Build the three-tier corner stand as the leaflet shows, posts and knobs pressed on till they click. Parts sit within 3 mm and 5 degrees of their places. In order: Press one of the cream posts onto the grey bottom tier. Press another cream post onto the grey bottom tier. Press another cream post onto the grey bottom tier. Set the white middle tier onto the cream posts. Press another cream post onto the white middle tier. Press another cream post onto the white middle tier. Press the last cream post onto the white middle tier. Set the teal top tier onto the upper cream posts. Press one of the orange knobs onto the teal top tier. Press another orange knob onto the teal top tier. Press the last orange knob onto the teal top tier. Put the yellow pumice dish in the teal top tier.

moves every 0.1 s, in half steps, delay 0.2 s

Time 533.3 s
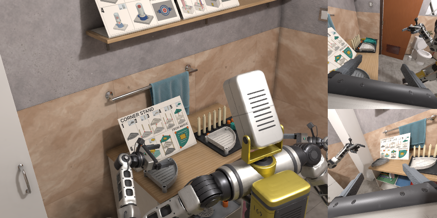C528 R615731584407514533534503594110e664767508 L489730571581524554551517416110e460747477

hold
R500494500 L500494500
R500480500e500482502 L500480500e500482500
R500466500e500464498 L500466500e500464500
R500460500e497456496 L500460500e502456498
R500468500e497464496 L500468500e502464498
R500482500e498480498 L500482500e502480500
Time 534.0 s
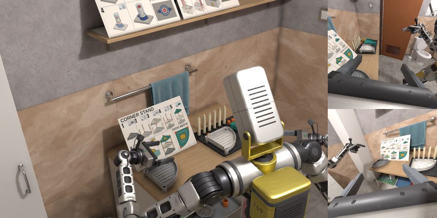C528 R615726584407514533534503594110e664763509 L489725571581524554551517416110e459743477

hold
hold
hold
hold
R500500500500500500460 L484500493500496500500
R500500500500500500460 L468502481500490500500
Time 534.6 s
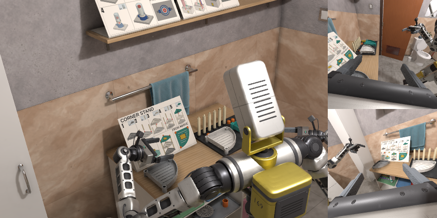C528 R615722584407514533534503594110e664758508 L489721571581524554551517416110e460738477

R500500500500500500460 L451502466500482500500
R500500500500500500460 L441502454500478500500
R500498500500500500467 L440502438500476500500
L450500426500474500500
L468498422500476500500e547524424
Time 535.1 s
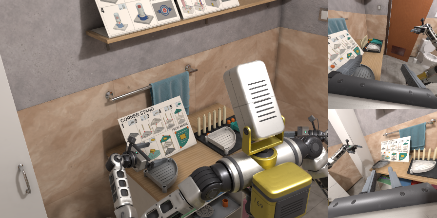C528 R615723584407514533534503594029e664759508 L477722562572524565562517424110e460736466

L481498428500478500500
R500502500 L490500445500484500500
L495498462500490500500
L499500482
L501500494
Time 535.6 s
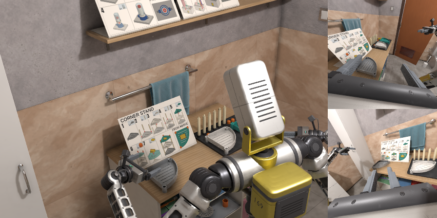C528 R615722584407514533534503594029e664758508 L471721544558524578576518437110e471741448

hold
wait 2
R498500502
R493502505496498501500
R488504510492494501500e502506524
R480508516488492500500e501510538
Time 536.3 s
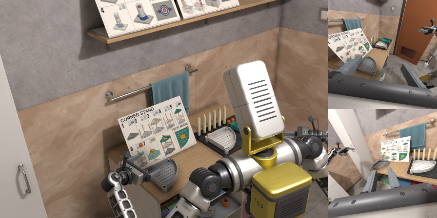C528 R615723584406514533533504594029e664758508 L471721543558524578577517438110e473742446

R473510519486490499500e503510548
R466512524481490497500e504508556
R460514527477488496500e506506566
R455516530474488492500e506502576
R451520533473490487500e505496582
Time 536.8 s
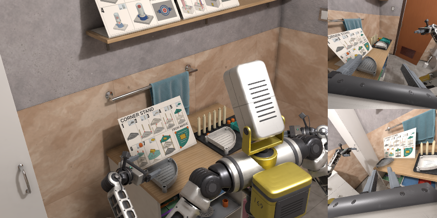C528 R609725588404518524526515595029e665760519 L471721543558524578577517438110e473742446

R449524535470492481500e504488589
R452528537469494475500e504480591
R454530541470498469500e506470592
R463534543471504465500e508462590
R474536545473512460500e507456586
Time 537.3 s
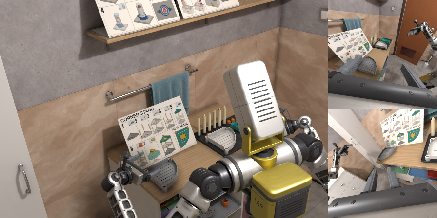C528 R594731598408538507522538590029e666758542 L471721543558524578577518438110e473742446

R487538551476518456500e508448580
R500538557479526453500e511440571
R517536560484532454500e513438561
R533532561488538455500e513438552
R546526563492542457500e516438542
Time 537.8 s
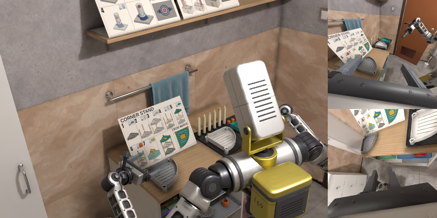C528 R590741612431572507552543574029e668745564 L471721543558524578577518438110e473742446

R556520563497546460500e516438534
R566512559500546464500e515442526
R571506554500546467500e515448518
R570502548503542473500e514452512
R564498539506536477500e514458508
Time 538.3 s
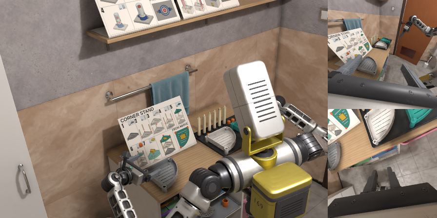C528 R604747629469592523588520543029e672729575 L471721543558524578577517438110e473742446

R559496532505532481500e511468504
R547494524504526487500e509474503
R533496516504518491500
R520498509503510493500
hold
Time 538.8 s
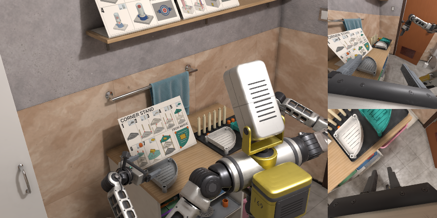C528 R620746638494595532599502514029e675719577 L471721543558524578577517438110e473742446

hold
hold
B500500497
B500500487
B500500472
R502500500 L500500502 B500500457
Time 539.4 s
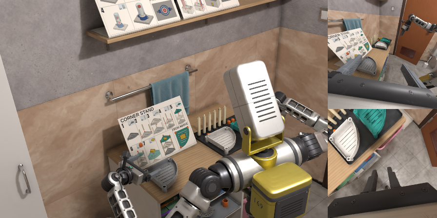C528 R622746638497594533599500511029e676718577 L471721544558524578576517438110e473742447

R504500499 B500500446
L502500502 B500500437
B500500430
B500500426
R502500500 B500500427
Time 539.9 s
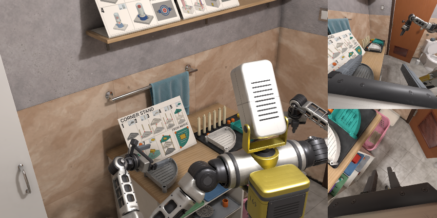C528 R649746627503594533600500492029e688718559 L483721563572524565563517424110e467742465

B500500431
B500500437
R498500500 B500500446
B500500457
L498500500 B500500471
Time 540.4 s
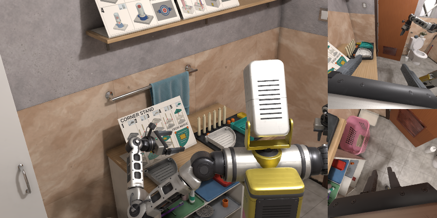C528 R681746605511594531594500467029e702718528 L504721585586524545542517411110e464742495

R498500502 B500500486
R496500503 L498500498 B505500497
L498500498 B515500501
B529500501
B542500500
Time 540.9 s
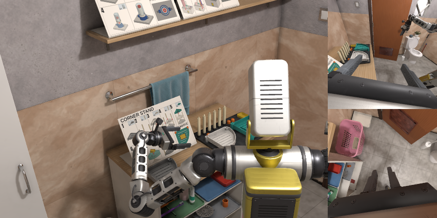C528 R689746598513594531592500460029e705718517 L511721591589524539535518408110e464742506

B552500500
B559500500
B562500500
B562500500
B558500500
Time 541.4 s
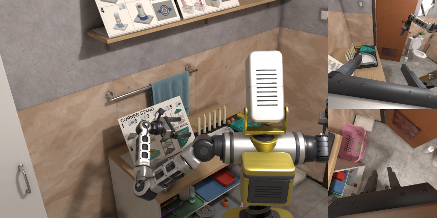C528 R691746624513594530592500460029e707718540 L513721617589524539535518408110e467742529

B551500500
B541500500
B529500500
B516500500
B504500502
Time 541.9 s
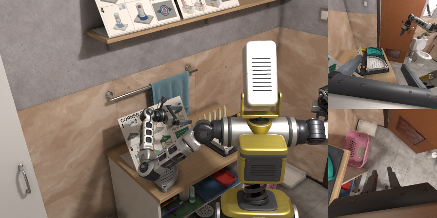C528 R694746652513594530592500460029e710718570 L516722645589524539535517408110e470742558

B499500508
B499500517
B500500526
R498500502 B500500535
L498500498500498500500 B500500544
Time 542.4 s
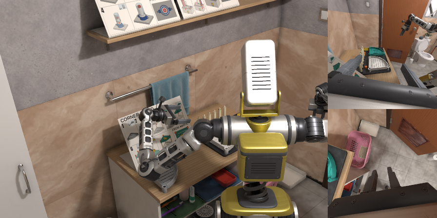C528 R691746658512594531593500464029e710718576 L513721644588524542538518409110e470742559

R498500502 B501500552
B501500559
L500500500 B500500564
B500500570
B500500574
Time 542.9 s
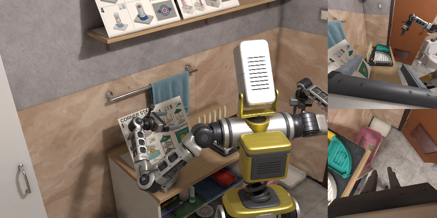C528 R668746676506594532598500482029e703719598 L496721629578524558555517419110e470742539

R498500500 B500500578
B500500580
L500500498 B500500582
B500500583
B500500582
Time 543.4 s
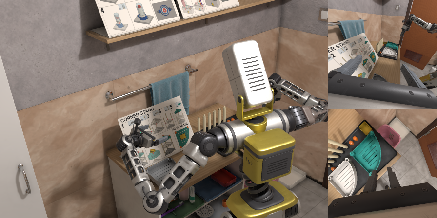C528 R628746694497594533599500510029e684719629 L477721601558524578576517438110e477742507

B500500580
B500500577
B500500574
B500500569
B500500563
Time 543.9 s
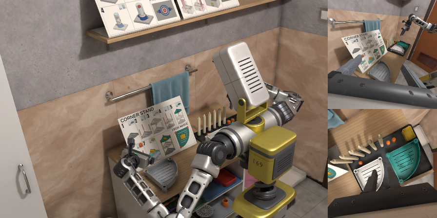C528 R583746701487594530592500539029e656719656 L466721566532524591591517463110e495742477

B500500557
L500500502 B500500550
R502500502 B500500542
B500500534
B500500525
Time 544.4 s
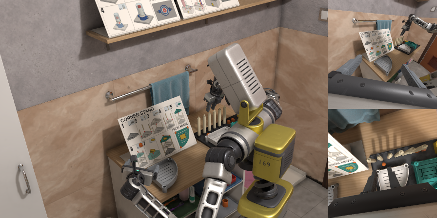C528 R550746697481594527581500558029e629719669 L465721541512524596597517484110e513742459

B500500516
R502500500 L498500502
hold
hold
hold
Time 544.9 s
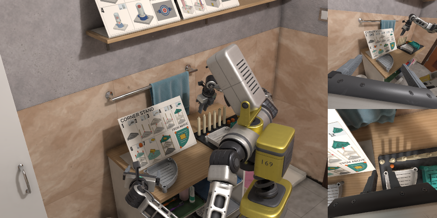C528 R541746695479594526577500564029e620718672 L466721533505524597598517490110e521742453

hold
R497518505
R492536510
R488550512
R488556512
R488560514
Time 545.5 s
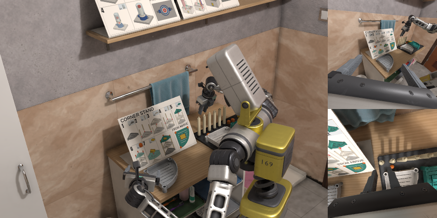C528 R540750696479594526577500563029e620720672 L466721533506524597598517490110e521742453

R486560515
R486560515
R488558514
R490548512
R492534510
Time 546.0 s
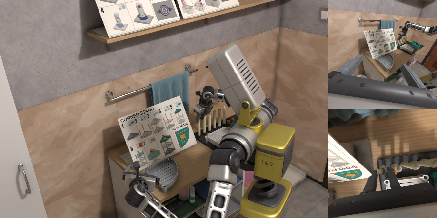C528 R537766700479594526577500563029e618725671 L466721533506524597598517490110e521742453

R495520505
hold
hold
R500498500500498500472
hold
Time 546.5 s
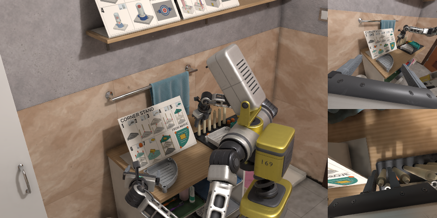C528 R535774702479594526577500563029e616728670 L466721533506524597598517490110e521742453

hold
hold
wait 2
R500480500
R500458498500498500500
R498434488500492500500
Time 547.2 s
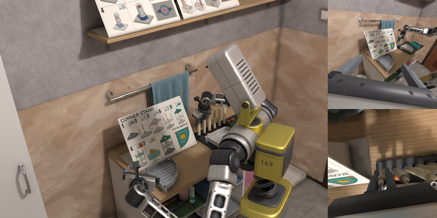C528 R535774702479594525577500564017e616728670 L466721533506524597598517490110e521742453

R495422472500484500500
R490426447500480500500
R488438423500478500500
R485454407500478500500
R482464400498478500500
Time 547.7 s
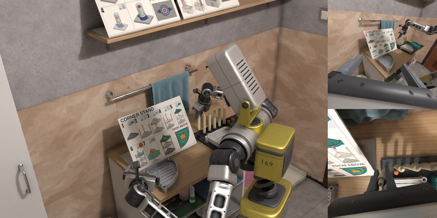C528 R534757696476594524570500572017e616723672 L466721533506524597598517490110e521742453

R475476397498480498500
R471484397498480498500
R466492398500480500500e447512499
R462500399500480500500e443504500
R458508402500480500500e437496499
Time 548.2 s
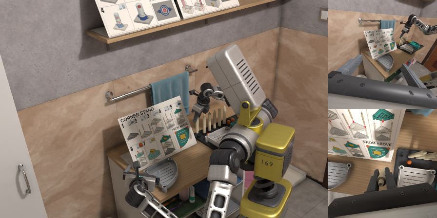C528 R528748669473594518555500584017e609725672 L466721533506524597598517490110e521742453

R454512405498480500500e430504492
R452516405498480500500e427506489
R452516403498480500500e422500484
R454516403500480500500
R454516405500480500500e422502473
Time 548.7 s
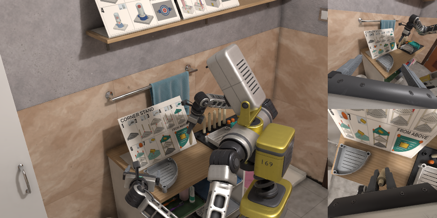C528 R517750643470594513538500592017e591726670 L466722533506524597598517490110e521742453

R454516405500480500500e424496471
R452516405498480500500e424500463
R452516405498480500500
R454516405500480502500
R454516405500480502500
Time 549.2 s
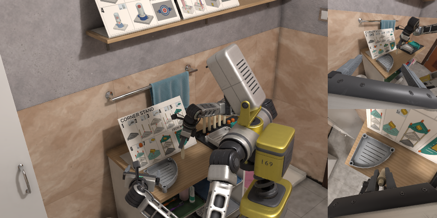C528 R505755617468595507520500598017e569726662 L466721533505524597598517490110e521742453

R454516405500480500500
R455514408498482500500
R460512416498482500500
R470510436500486502500
R480506459500492502500
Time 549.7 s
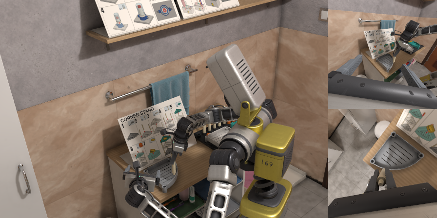C528 R493759591468595501502499600017e551727646 L466721533505524597598517490110e521742453

R490502479498496500500
hold
R500500500
hold
R498502500
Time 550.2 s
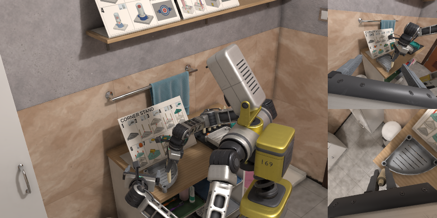C528 R488760581467594498495500600017e546727639 L466721533506524597598517490110e521742453

R488504502
R478506502
R472508503
R474512503
R482516501
R490518500
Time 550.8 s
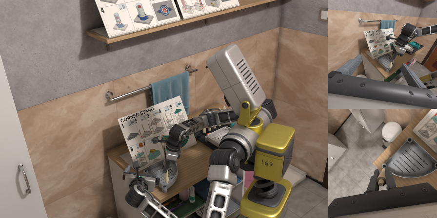C528 R484762581467595498495500600017e545727638 L466721533506524597598517490110e521742453

R496518501
R498518500
R500520502
R500524502
R500526500
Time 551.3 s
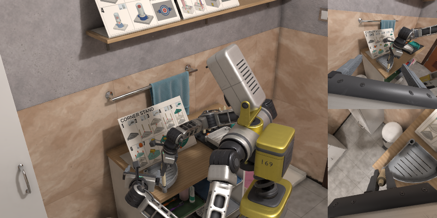C528 R481766581467595498495500600017e545728637 L466721533506524597598517490110e521742453

R500526498
R498526500
R498536500500500500500
R498538500
hold
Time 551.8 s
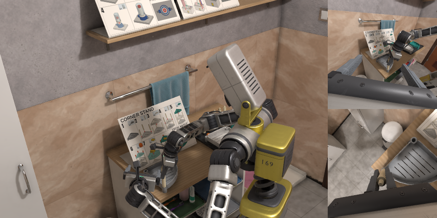C528 R481770581467594499495500600017e545730636 L467721533505524597598518490110e521742453

hold
R500518500
R502504500
R502500500
R502500500500500498520
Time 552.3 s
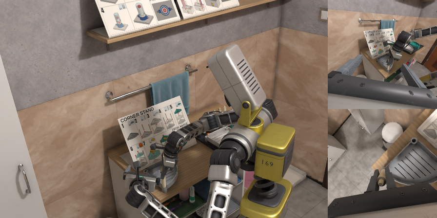C528 R481771581466594498495500600017e546730637 L466722533505524597598517490110e521742453

hold
hold
hold
R502496500
R514486501500504500500
R531474505500508500500
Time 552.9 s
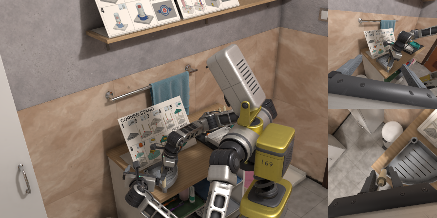C528 R481771581467594498495500600037e546730637 L466721533506524597598517490110e521742453

R553458515500514500500
R568450528502520500500
R570456552502522500500
R564468576500524500500e544480565
R557480591500524500500e558476575
